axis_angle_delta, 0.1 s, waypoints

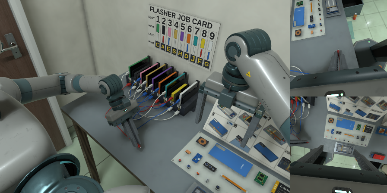R 490 -326 287, 0 0 -100, 0 -100 0, 128. L 432 -43 58, -5 -50 -87, -99 11 0, 8. Base. Camera 39 -425 756, 59 50 -64, 64 -77 -1

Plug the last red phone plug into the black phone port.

right position: -0.1 0.1 0.1; rotation: -0.80 -0.60 -0.02 0.1
left position: 0.5 3.4 4.0; rotation: 0.01 0.01 1.00 11.8; gripper: 0.0
base: 0.0 0.0 0.0
